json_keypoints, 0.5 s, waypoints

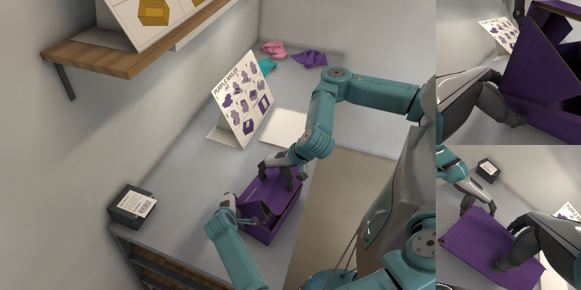R 425 18 954, -11 1 -99, 99 -11 -11, 81, tips 15 -2 124, 21 94 125, 4 94 125. L 509 111 839, -19 -35 -92, -68 72 -14, 80, tips 15 1 124, 21 -95 125, 4 -94 125. Base. Camera 279 606 1667, 38 -62 -68, -86 -50 -2
{"right": {"points": [437.8, 16.7, 1072.9, 375.0, 23.6, 959.0, 475.3, 12.9, 948.2], "thumb": [15.0, -2.3, 124.5], "index": [21.0, 94.3, 125.1], "middle": [4.0, 94.1, 125.1]}, "left": {"points": [531.5, 153.1, 949.3, 474.6, 146.9, 832.6, 542.5, 74.6, 846.3], "thumb": [14.9, 0.6, 124.2], "index": [21.1, -94.9, 124.9], "middle": [4.2, -94.3, 125.1]}, "base": [0.0, 0.0, 0.000]}

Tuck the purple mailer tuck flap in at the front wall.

{"right": {"points": [424.9, 18.0, 1028.5, 382.6, 22.2, 906.0, 480.1, 11.9, 911.4], "thumb": [14.9, 1.6, 124.1], "index": [21.0, 94.4, 125.1], "middle": [4.0, 94.2, 125.1]}, "left": {"points": [532.0, 152.7, 949.1, 475.0, 146.4, 832.5, 542.6, 74.2, 846.1], "thumb": [15.0, 0.5, 124.3], "index": [21.4, -94.8, 125.1], "middle": [4.2, -94.4, 125.1]}, "base": [0.0, 0.1, 0.000]}
